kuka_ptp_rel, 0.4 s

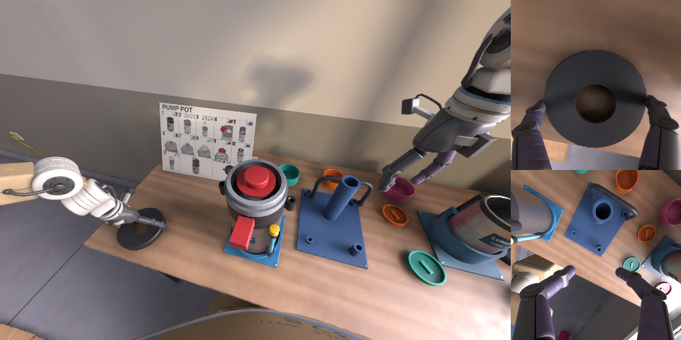R joints 151 39 -124 120 -75 42 -121, 319 -290 330, 0 0 -100, 24 -97 0, 61, tips 0 -39 146, 0 38 146. L joints 93 60 -122 105 -54 -12 -138, 364 404 20, 14 0 -99, 1 -100 0, 126, tips 0 79 143, 0 -80 142. Torso joints 484. Base. Camera 102 1 594, 68 0 -73, 1 -100 0

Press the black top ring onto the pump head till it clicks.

R: PTP_REL {A1 0.02, A2 0.05, A3 0.02, A4 0.08, A5 0.01, A6 -0.02, A7 0.05}
R: GRIP(60.8)
L: PTP_REL {A1 10.37, A2 -0.01, A3 4.45, A4 9.40, A5 -12.20, A6 4.99, A7 2.61}
